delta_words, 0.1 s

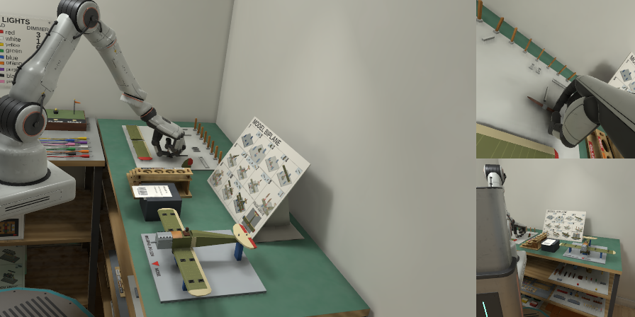R -154 781 1804, 10 99 -3, 98 -9 17, 0, tips 25 57 152, 26 77 157, 9 64 89, -14 61 79, -31 60 72. Base. Camera 793, 6 38 92, 99 -16 0

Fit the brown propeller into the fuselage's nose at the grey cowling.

R right 1 up 6 near 2t501508498i504484488m500500500r500500499l501500500 B500500500
